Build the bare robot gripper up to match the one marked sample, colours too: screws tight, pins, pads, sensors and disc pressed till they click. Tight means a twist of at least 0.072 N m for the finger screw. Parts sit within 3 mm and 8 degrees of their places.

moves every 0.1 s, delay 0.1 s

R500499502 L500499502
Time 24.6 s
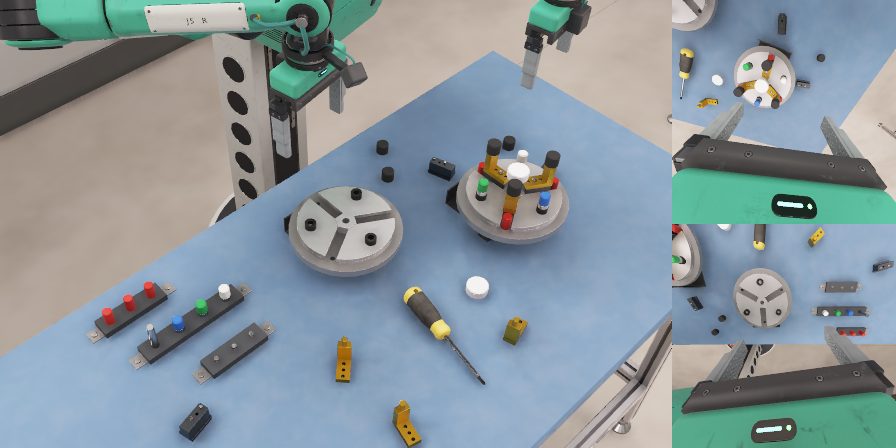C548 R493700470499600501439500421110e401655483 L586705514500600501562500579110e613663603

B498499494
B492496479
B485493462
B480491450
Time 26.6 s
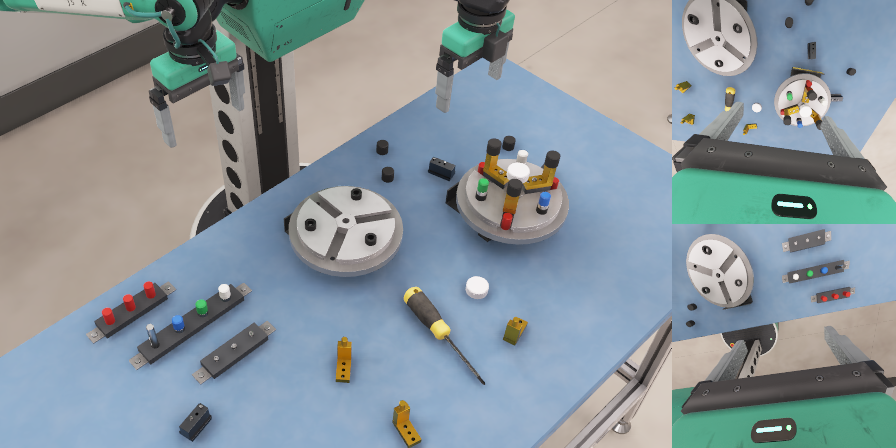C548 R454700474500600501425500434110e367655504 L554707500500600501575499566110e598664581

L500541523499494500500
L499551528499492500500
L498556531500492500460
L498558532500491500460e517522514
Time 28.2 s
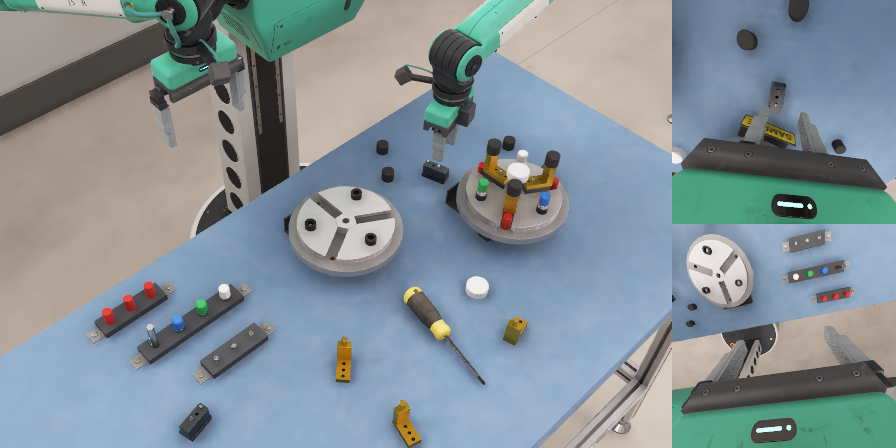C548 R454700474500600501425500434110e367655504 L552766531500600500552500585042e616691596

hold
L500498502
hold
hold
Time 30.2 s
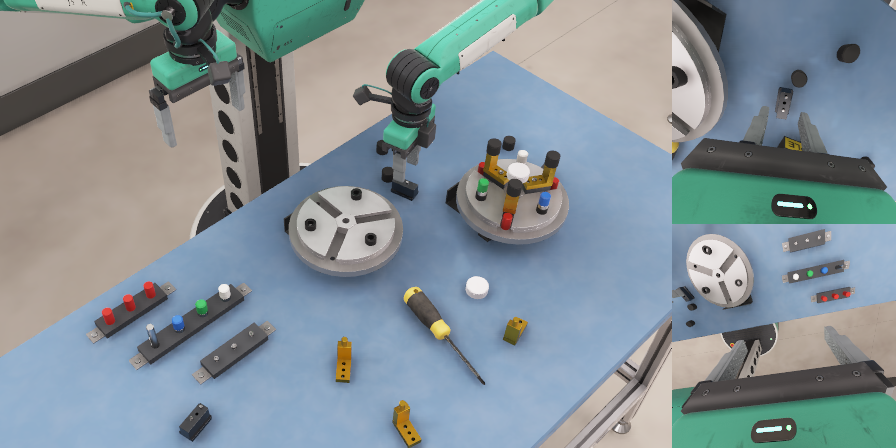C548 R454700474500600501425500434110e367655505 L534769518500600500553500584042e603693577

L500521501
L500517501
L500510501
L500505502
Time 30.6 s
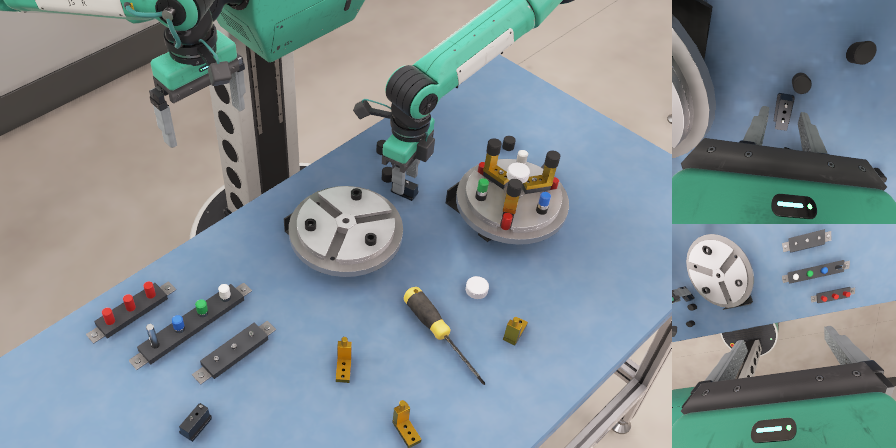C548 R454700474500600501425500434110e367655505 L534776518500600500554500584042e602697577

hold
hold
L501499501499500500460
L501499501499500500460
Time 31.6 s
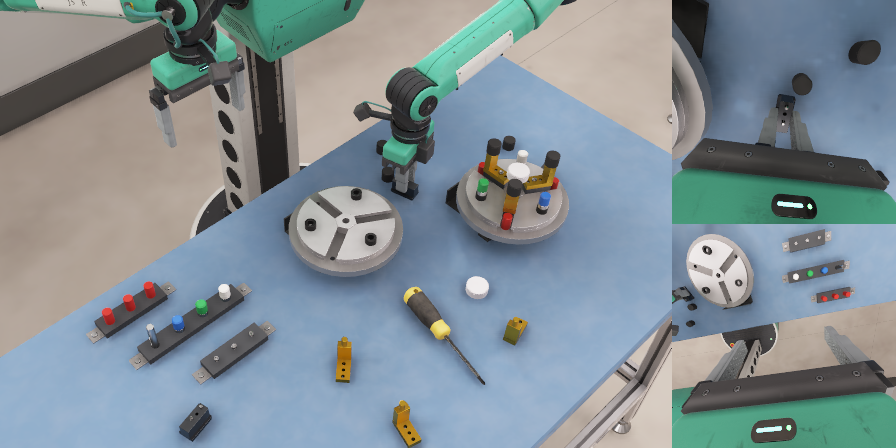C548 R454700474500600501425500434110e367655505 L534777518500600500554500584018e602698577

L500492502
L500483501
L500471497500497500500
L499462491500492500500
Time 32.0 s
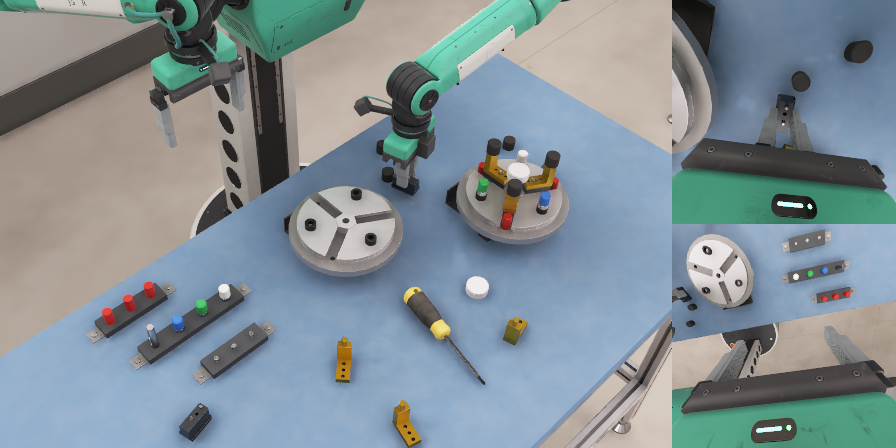C548 R454700474499600501425500434110e367655505 L534770517500600500552500585018e603694577

L499461476500480500500
L500468462500470500500e481484483
L500477457500467500500e477488480
L500485459499468500500
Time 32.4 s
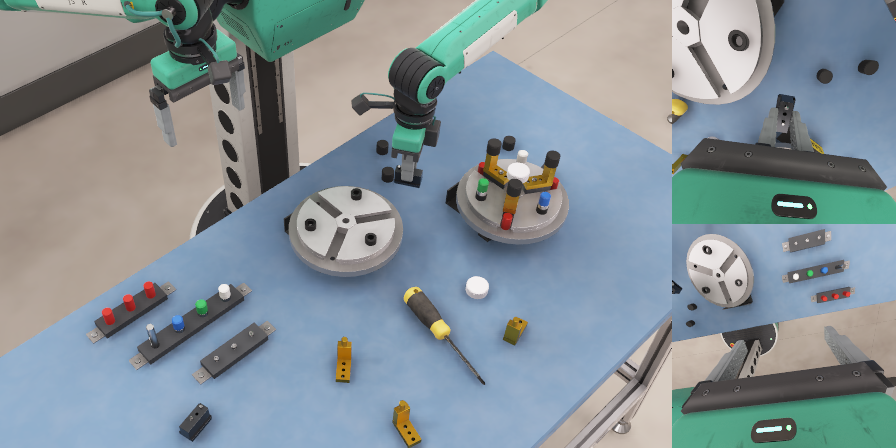C548 R454700474499600501425500434110e367655504 L534757502500600501516499599018e595687571

L501492467499472500500
L501495474499478500500
L501497483499486500500
L500498491499492500500
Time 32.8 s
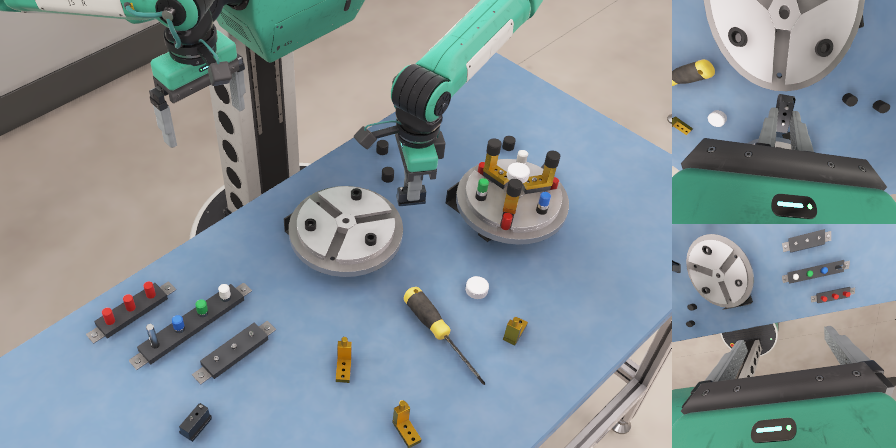C548 R454700474499600501425500434110e367655505 L534754491500600500484500599018e589687566

L500499497499496500500
hold
L500498501
hold
hold
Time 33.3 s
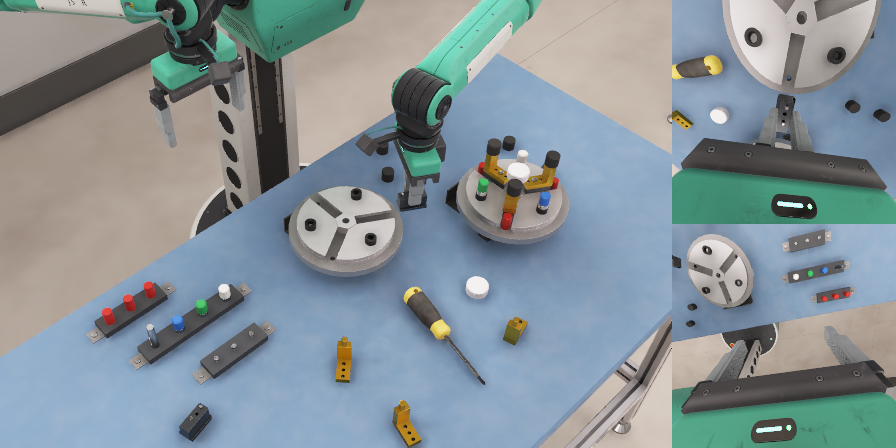C548 R454700474499600501425500434110e367655505 L534754489500600500479500598018e588687565

L500501502
L500503502
L500504501
L499504501
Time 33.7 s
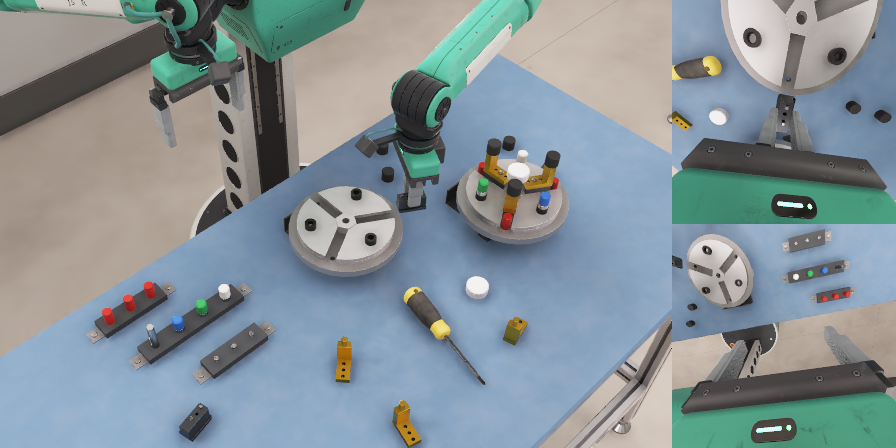C548 R454700474500600501425500434110e367655505 L534756489500600500479500598018e588688564

L499504501
L499504501501500500500
L500503501
L499504501
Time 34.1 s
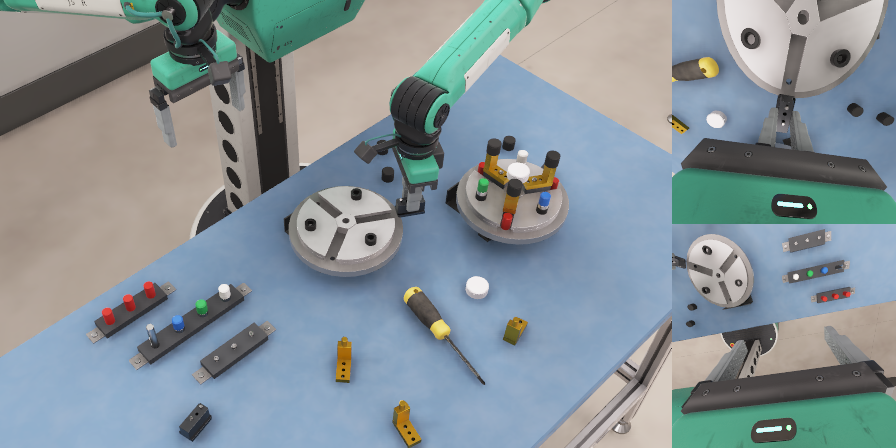C548 R454700474500600501425500434110e367655505 L533758488500600501479499598018e587689564

L499504502
L499504502
L499504501500501501500
L499504501
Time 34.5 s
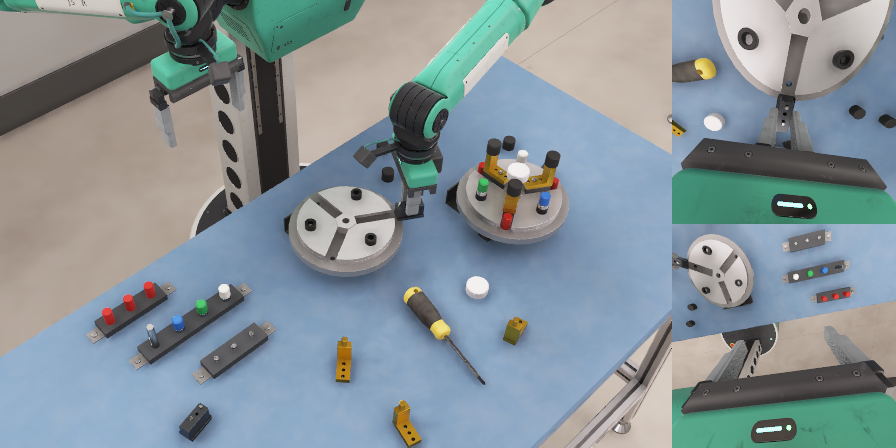C548 R454700474500600501425500434110e367655505 L533761488499600501479499598018e587691564

L498503501
L497501501
L495501501
L494501500
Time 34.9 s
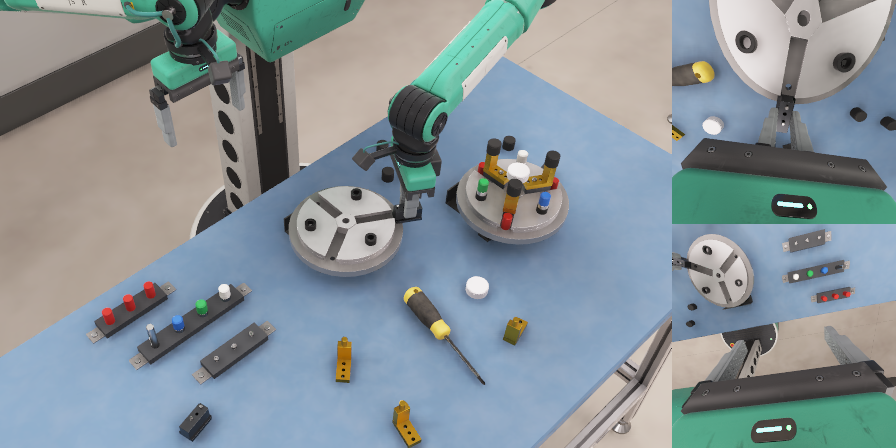C548 R454700474500600501425500434110e367655505 L532762488499600501479499598018e586691563

L494501500
L494501500
L494501500
L494501500
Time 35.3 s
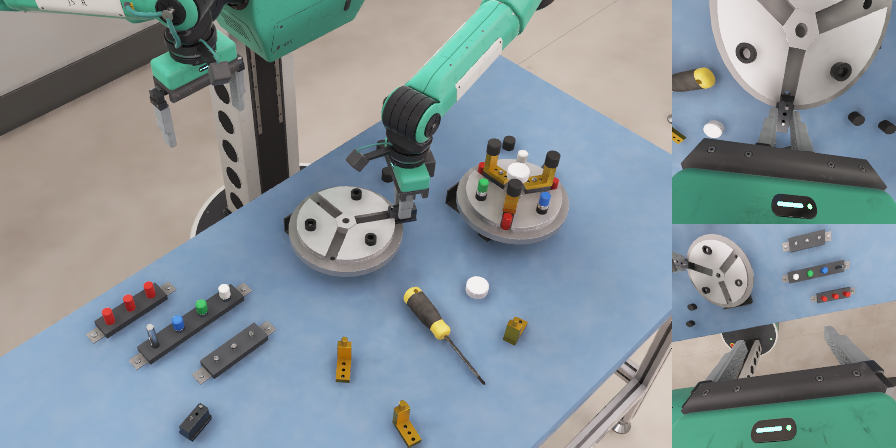C548 R454700474500600501425500434110e367655504 L529762487499600501479499598018e584691562

L494500501
L494500501
L494500500
L494500500
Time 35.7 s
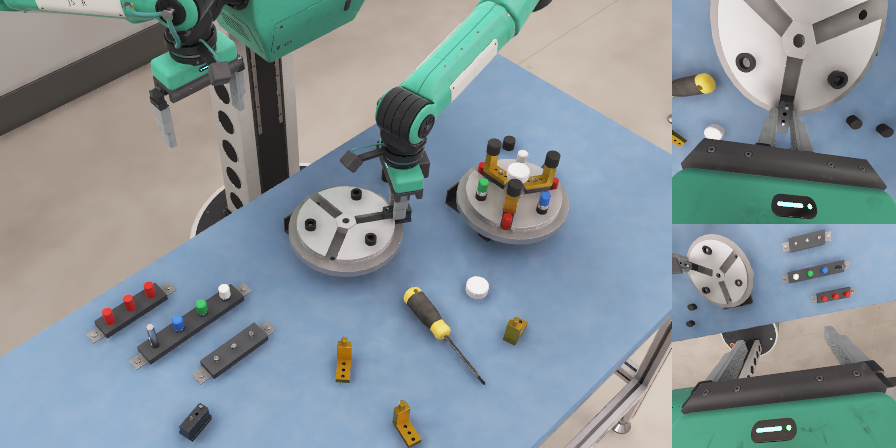C548 R454700474500600501425500434110e367655505 L527762487499600501480499598018e583691561

L494500500
L494500501
L493500501
L493500500
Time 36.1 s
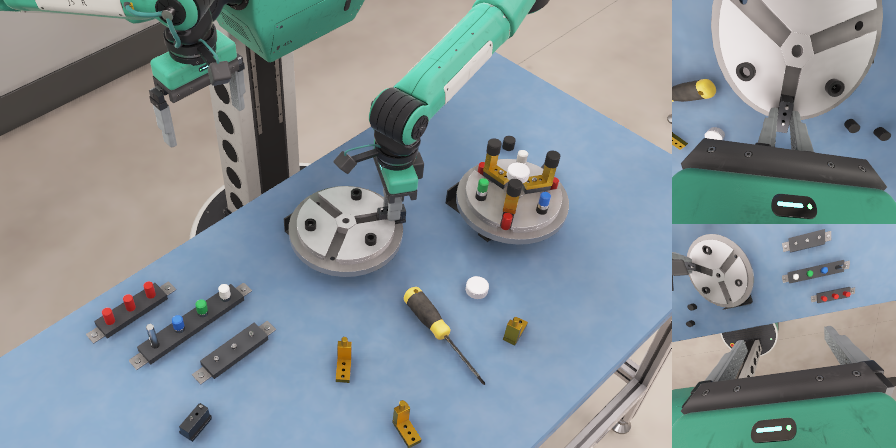C548 R454700474500600501425500434110e367655505 L525762487500600501479499598018e581692560

L494500500
L494500500
L494500500
L494500500
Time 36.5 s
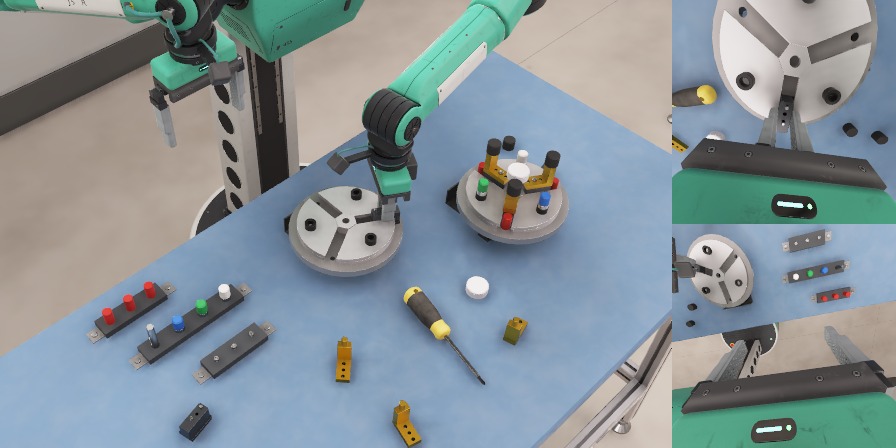C548 R454700474500600501425500434110e367655505 L522762486500600501480499598018e579692559

L494500501
L494500501
L494500500
L494500500
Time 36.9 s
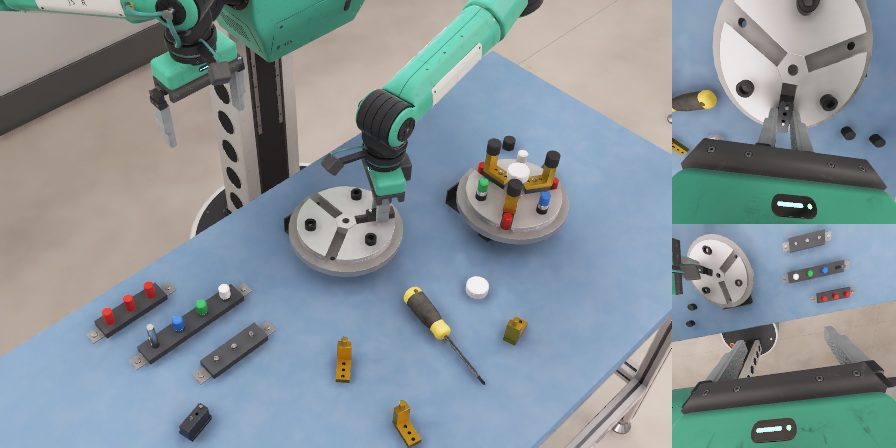C548 R454700474500600501425500434110e367655505 L520762485500600501480499598018e577692558

L494500500
L494500500
L494500501
L494500501
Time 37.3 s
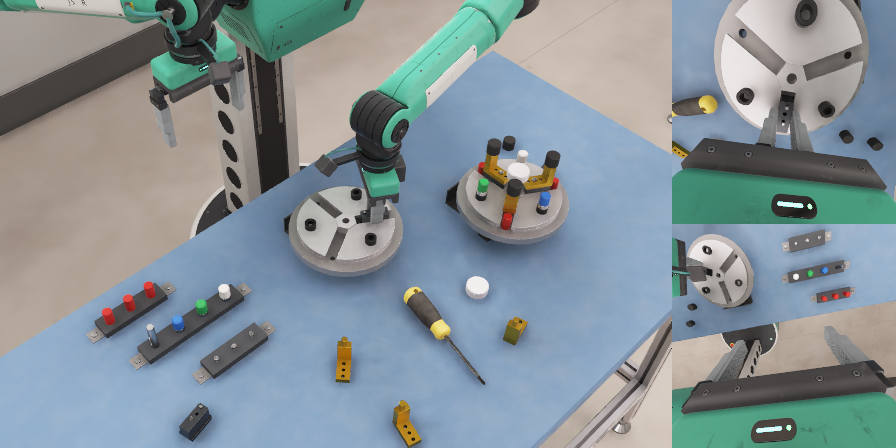C548 R454700474500600501425500434110e367655505 L517762485500600501479499598018e576692557

L494500500
L494499500
hold
hold
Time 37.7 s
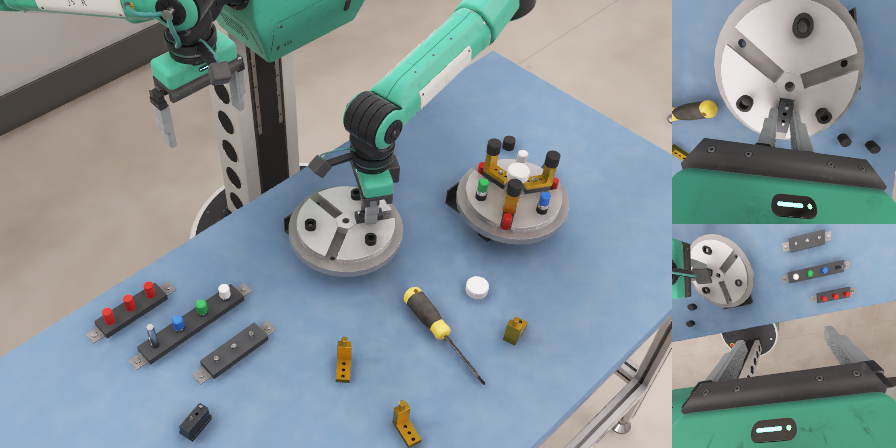C548 R454700474499600501425500434110e367655505 L515762485500600501479499598018e574692556

L500498502500500500500
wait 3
L500499501500500500512
hold
hold
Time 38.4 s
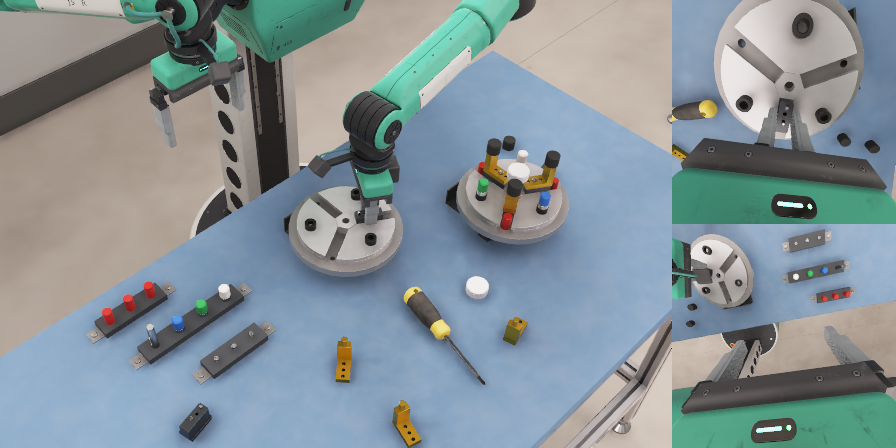C548 R454700474500600501425500434110e367655505 L515762485500600501479499598029e574692556

hold
hold
L500494501
L500487502499500501500
L507479513499498501500
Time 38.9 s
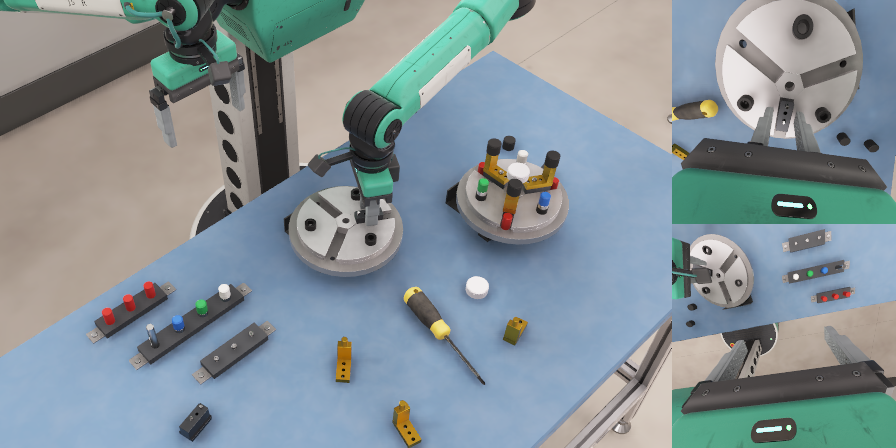C548 R454700474500600501425500434110e367655505 L515759485499600501480499598030e574691556

L517475527500496500500
L526477541500494500500
L532482551500493500526
L536486556500492500500
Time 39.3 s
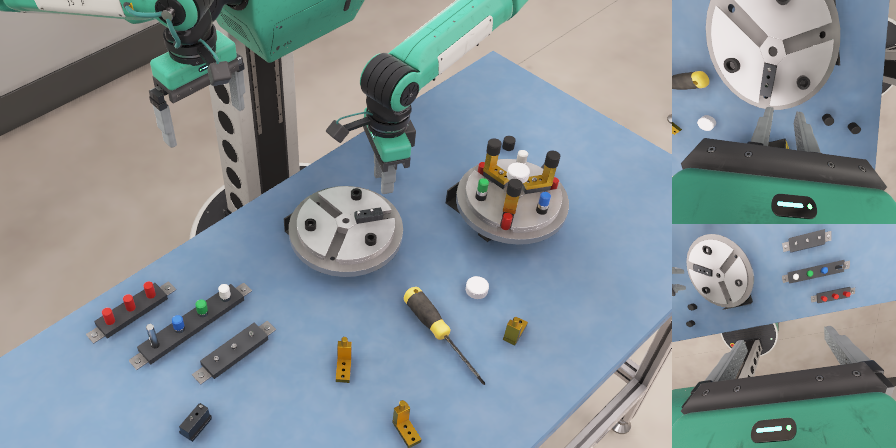C548 R454700474500600501425500434110e367655505 L526750500499600500472500596031e590683567

L536489557501492500500
L536490557501492500500
L536491556501491500500e537490549
L536490557501491500500e534490553
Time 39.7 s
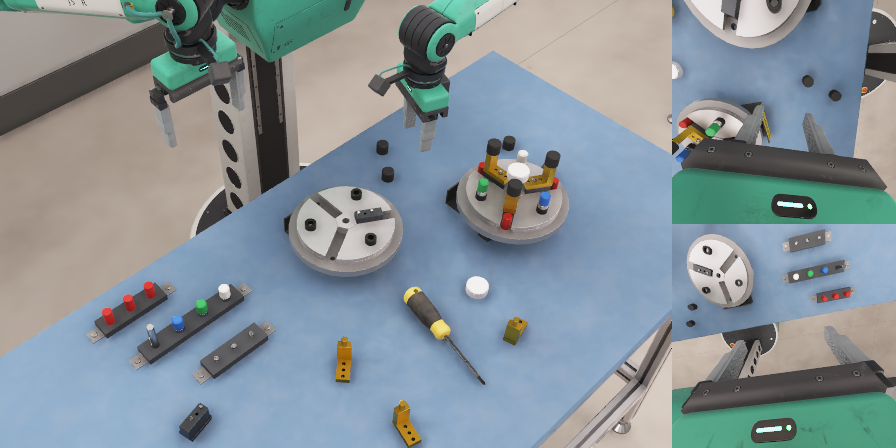C548 R454700474500600501425500434110e367655504 L541746524499600500460500592056e609679588

L536489557501492500500e531492556
L536489557501492500500
L536488556501492500500
L536488556501492500500
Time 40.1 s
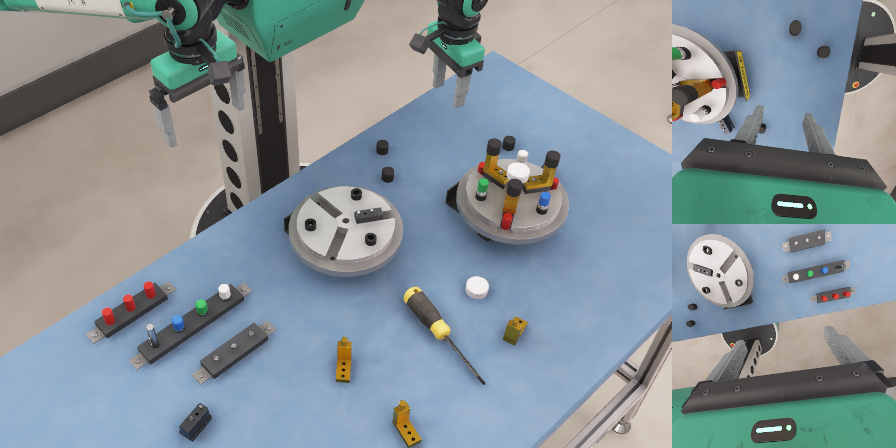C548 R454700474500600501425500434110e367655504 L557741548499600500449500586056e622676615

L536488556501491499500e516500571
L535489554501492499500e511502572
L533491551501493500500e505505570
L528493544501493500500
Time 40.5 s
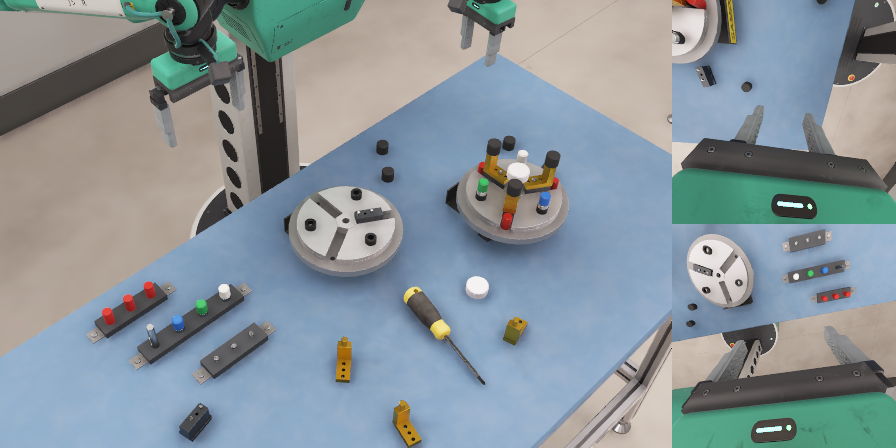C548 R454700474500600501425500434110e367656504 L572736570500600499439500579056e627677646

L522495535501494500500
L515497524
L510498515500498499500
L505498508
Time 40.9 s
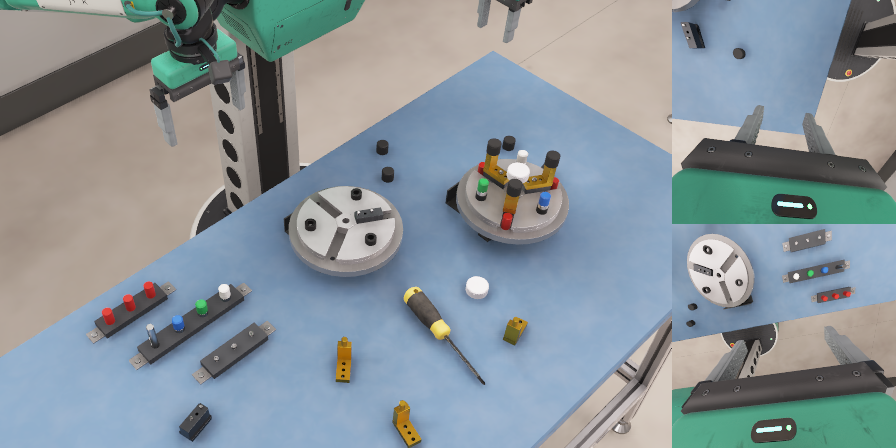C548 R454700474500600501425500434110e367656504 L579735581500600500435500576056e626680661

hold
L500500501501500500500
L499500501
hold
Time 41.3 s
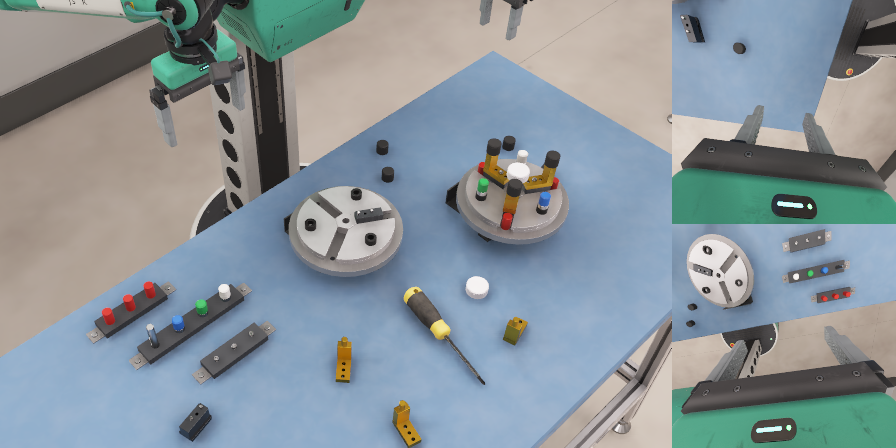C548 R454700474499600501425500434110e367655504 L580735582500600500434500575056e626681663

R500499501
R501499498499500498500
R502500492497500497500 L500499501
R504500487495500495500e499503499
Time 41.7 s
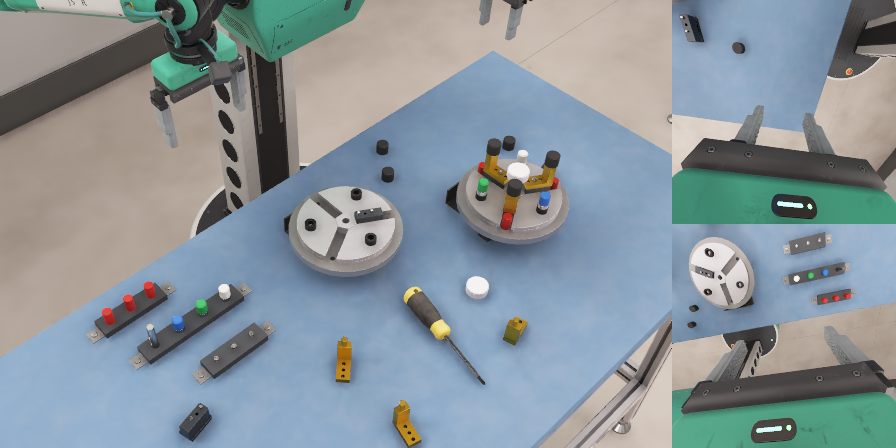C548 R454700473501600500425501434110e367656504 L580735582500600500434500575056e626681663

R506500482494500493500e498503500
R507499477492500491500e497506499
R508498471489500490500e496509499
R508497465488499489500e495511498
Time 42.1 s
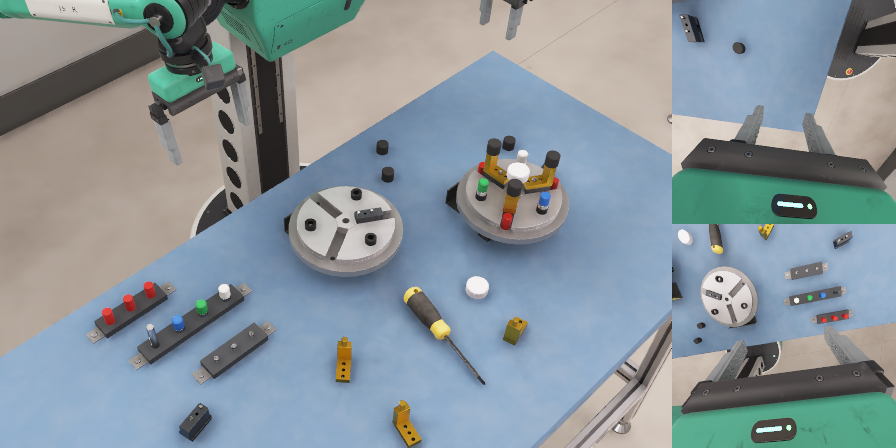C548 R457700464512599489425502434110e365658504 L580735582500600500434500575056e626681663

R508495460486499488500e495513498
R508492456483499487500e494515498
R508490452481498487500e494517497
R507486449479497487500e495518496
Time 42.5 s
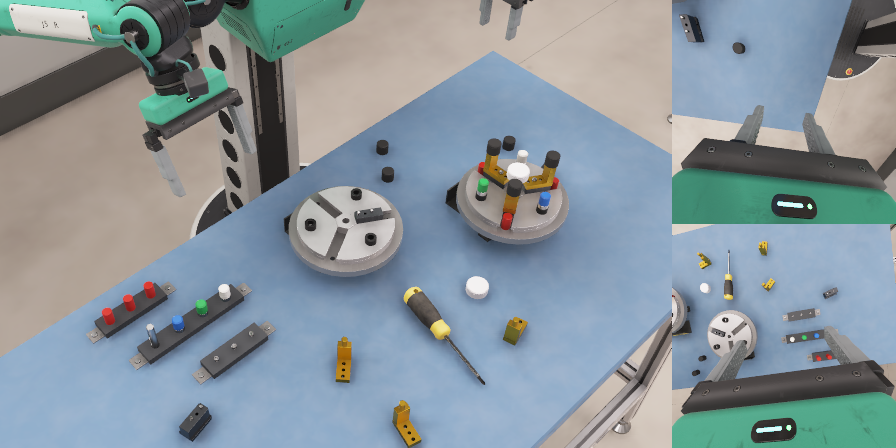C548 R462697442532588466427500432110e362666503 L580734582500600500434500575056e626681663

R505484447477497487500e495520496
R503480446474497487500e495522496
R501477447472496489500e495525495
R500475449470495490500e497525494
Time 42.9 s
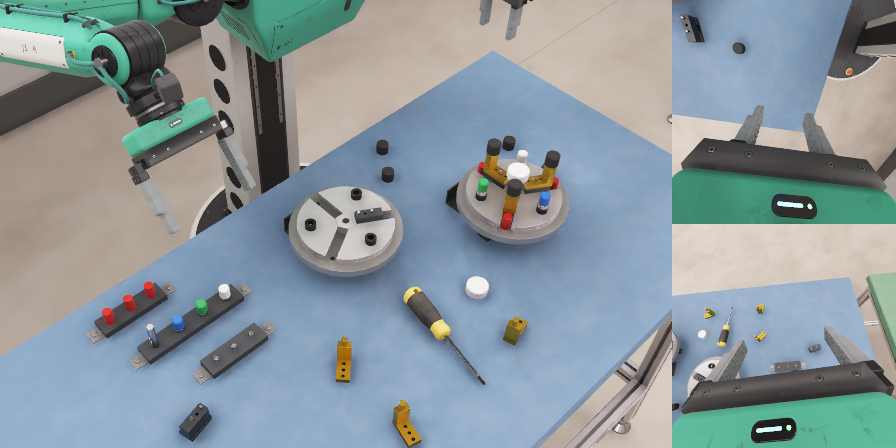C548 R463691421547567443429490430110e361673502 L580735582500600500434500575056e626681663

R500473452468494492500e499525493
R500472457466494494500e500527492
R500472464465494496500e502528491
R502473472463492498500e504529490
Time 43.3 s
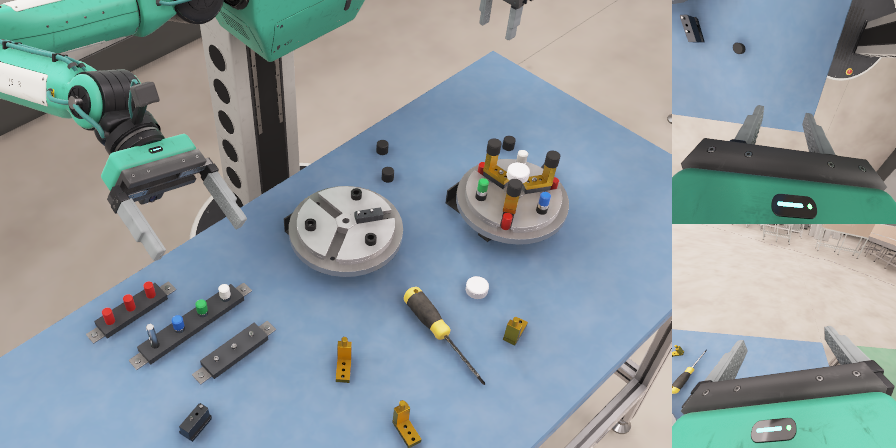C548 R463680400559530425434465434110e360683499 L580734582500600500434500575056e626681663

R505476480462491501500
R509478488460491504500
R513483496458491508500
R518489505455490513500
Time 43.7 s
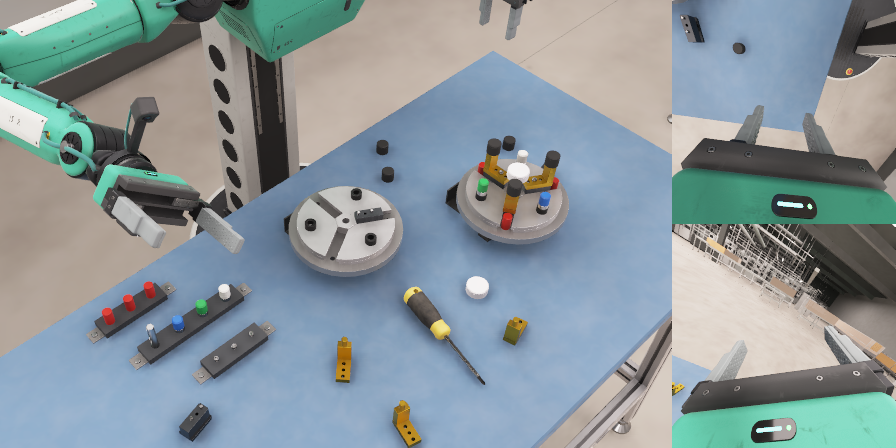C548 R466671392569489429444430456110e362694495 L580734582500600500434500575056e626681663

R522495513453491517500
R525502519451492521500e515520486
R526512522451493523500e515513487
R527517523450492525500e516510487
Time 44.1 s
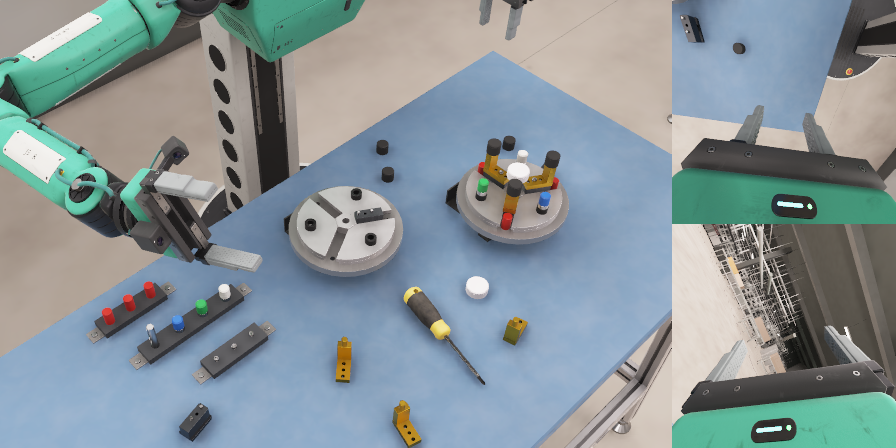C548 R478671398586469460475405521110e369706488 L580734582500600500434500575056e626681663

R527526523451492526500e517507486
R525533521452492526500e517506487
R521540519453490527500e517503487
R517546517455488528500e517499487
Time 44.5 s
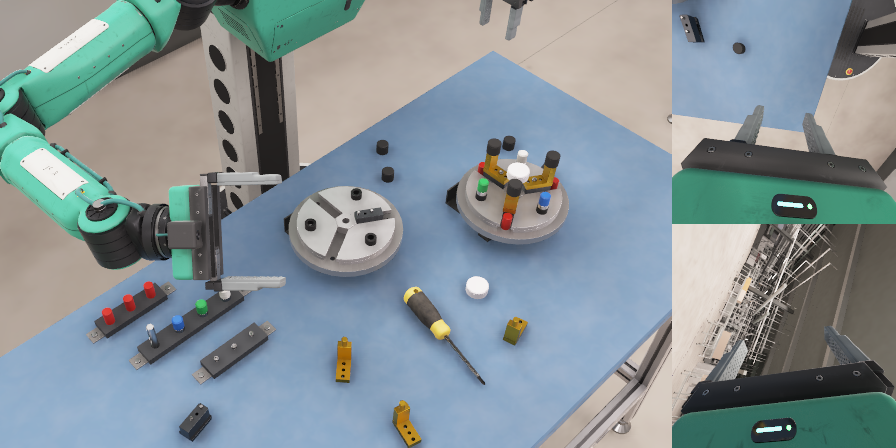C548 R489686407599488490501440580110e375708483 L580735582500600500434500575056e626680663

R512548513457486528500e518498487
R506549509460484528500e519498487
R499550504463483528500e518495488
R491547500467483528500e517494489
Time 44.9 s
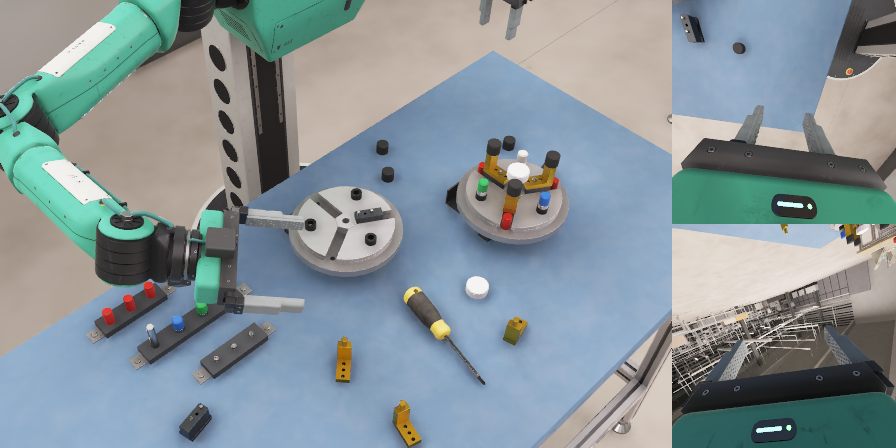C548 R492708410595530508492497600110e382706478 L580735582500600500434500575056e626681663

R484543497470482528500e516492490
R478538493473481528500e516488490
R474532491477482528500e516489491
R470525489480483527500e515489491
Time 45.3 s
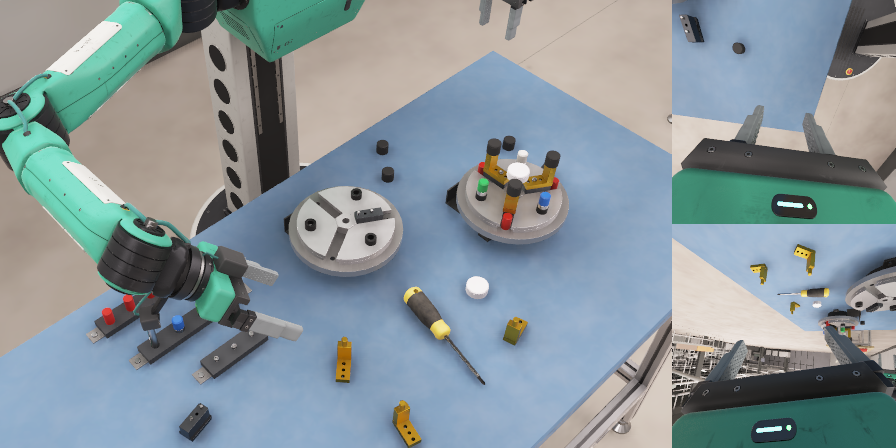C548 R484724408575565512463526589110e386703475 L580735582500600500434500575056e626681663

R467519488483484525500e514490492
R465512488486485524500e513489494 Le500500499
R465507489489487523500e512488494
R467502489491489522500e511489496
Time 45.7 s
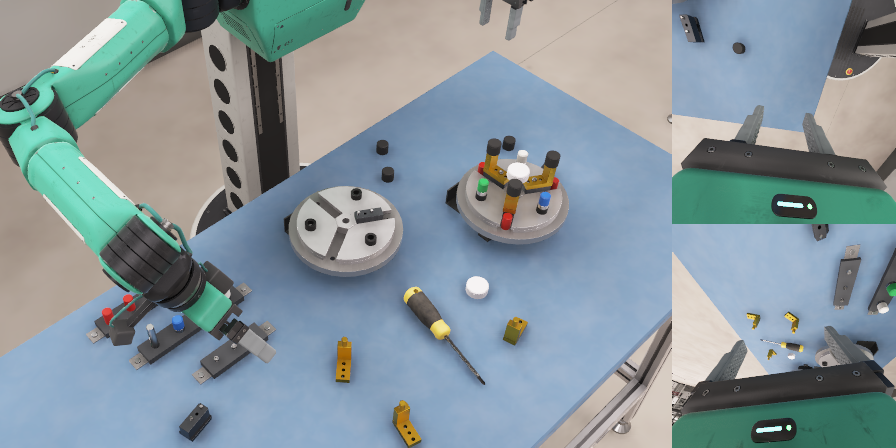C548 R468732401539592507431524568110e392697473 L580735582500600500434500575056e626680663

R469498490493491520500e511490495
R472495492495492517500e509491497
R475494494496493515500e508491497
R478494496497495513500e507494497
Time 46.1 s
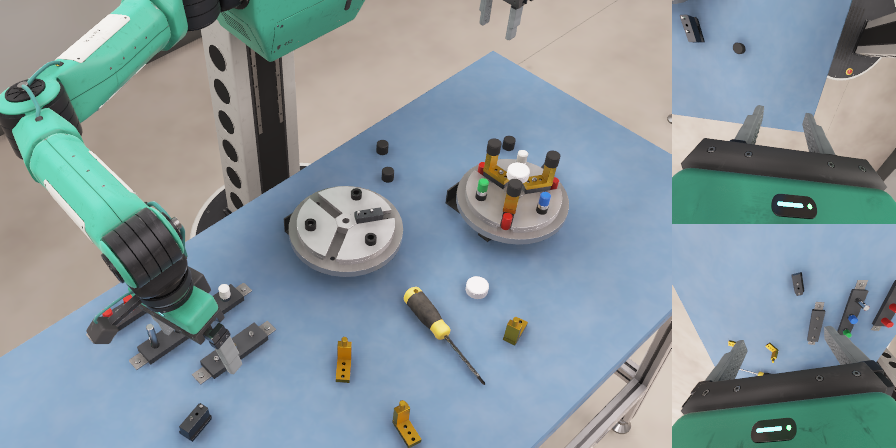C548 R455731397513599502418509557110e395693471 L580735582500600500434500575056e626681663

R483493497498496510500e506493498
R487494498499497507500e505495499
R491495499499499505500
hold
